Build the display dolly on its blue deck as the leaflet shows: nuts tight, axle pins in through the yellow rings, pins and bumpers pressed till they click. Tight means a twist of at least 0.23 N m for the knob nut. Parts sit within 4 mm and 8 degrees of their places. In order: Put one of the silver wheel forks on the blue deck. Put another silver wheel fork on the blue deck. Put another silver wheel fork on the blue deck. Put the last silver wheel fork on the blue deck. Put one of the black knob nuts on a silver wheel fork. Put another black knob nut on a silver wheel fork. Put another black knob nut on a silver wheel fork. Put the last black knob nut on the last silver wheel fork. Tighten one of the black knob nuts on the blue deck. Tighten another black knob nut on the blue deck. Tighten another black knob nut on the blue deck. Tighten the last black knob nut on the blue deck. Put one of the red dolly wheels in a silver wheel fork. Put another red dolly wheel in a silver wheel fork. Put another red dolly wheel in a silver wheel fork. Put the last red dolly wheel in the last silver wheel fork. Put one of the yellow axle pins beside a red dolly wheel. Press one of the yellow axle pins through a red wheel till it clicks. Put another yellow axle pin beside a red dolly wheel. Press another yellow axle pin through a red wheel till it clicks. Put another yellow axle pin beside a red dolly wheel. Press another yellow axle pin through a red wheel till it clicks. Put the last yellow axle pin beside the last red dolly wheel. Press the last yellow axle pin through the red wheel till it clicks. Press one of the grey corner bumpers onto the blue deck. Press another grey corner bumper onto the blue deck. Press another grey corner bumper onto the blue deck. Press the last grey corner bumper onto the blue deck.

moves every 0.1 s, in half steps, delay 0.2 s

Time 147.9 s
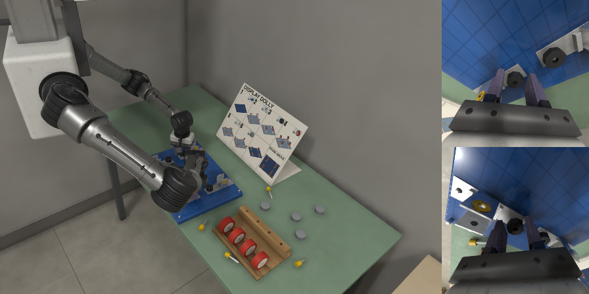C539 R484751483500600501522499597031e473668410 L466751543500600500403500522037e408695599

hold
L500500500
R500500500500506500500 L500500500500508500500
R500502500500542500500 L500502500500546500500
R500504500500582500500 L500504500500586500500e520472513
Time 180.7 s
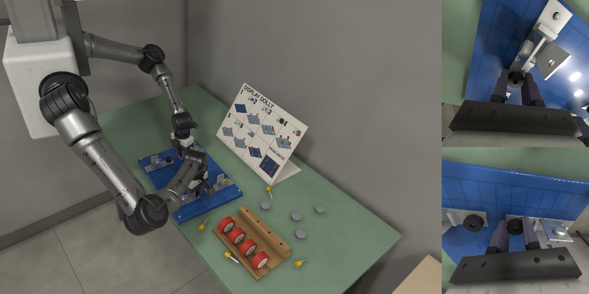C539 R484753483499600500435500424027e452695408 L466753543500600500576500435027e427666602

hold
R500500500
R500498500 L500498500
R500486500 L500484500
R503470496500498500506 L501468504
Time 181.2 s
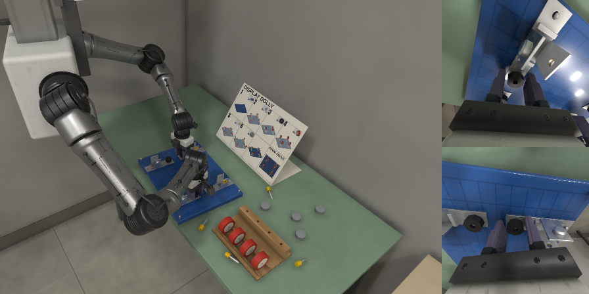C539 R484753483499600500435500424036e452695408 L466753543500600500576500435036e427666602

R514450484500484500500 L507444523
R529438468500464500500e525452467 L514424546
R548440444500442500500e527434453 L521418570
R561452426500424500500 L525422582
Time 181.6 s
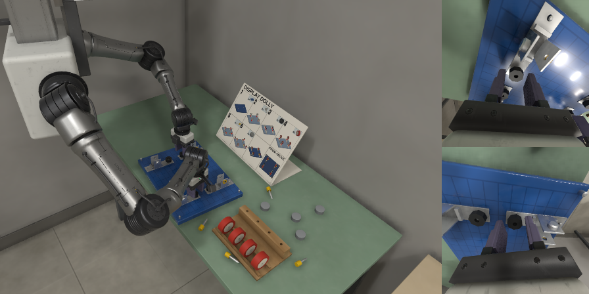C539 R485747481499600500438500421039e454692406 L467746544500600500576500435036e427661605

R568462415500414500500 L522432586
R571470413500412500500 L519446579
R571474413500410500500 L516476557
R568480415500412500500 L511502534
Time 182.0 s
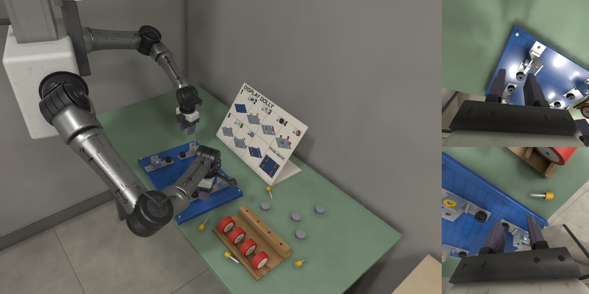C539 R497736466500600500486500401042e458678395 L471729561500600500576500435036e422649617

R557496425500426500500 L502512512
R545514442500440500500
R527526467498462500500
R512528486498482498500
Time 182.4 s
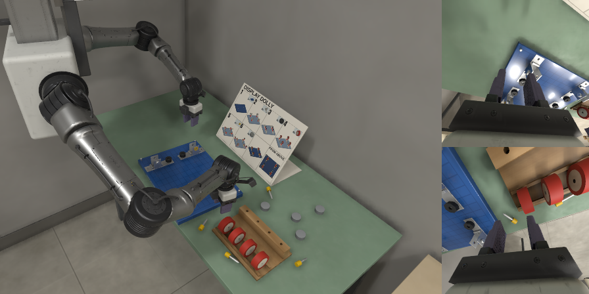C539 R512732447500600500551500414042e458668388 L474727569500600500576500434036e419648621

R505518497
R500506498500500500500
R500500500
hold
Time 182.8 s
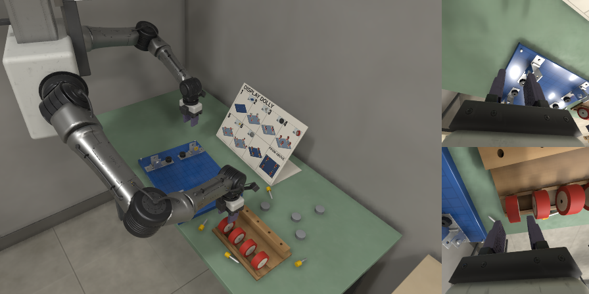C539 R515737444500600500562500421042e458669389 L474727570500600500576500435036e419648621

R500502500
R500512502
R499522504500502500500
R499530506
R499534504
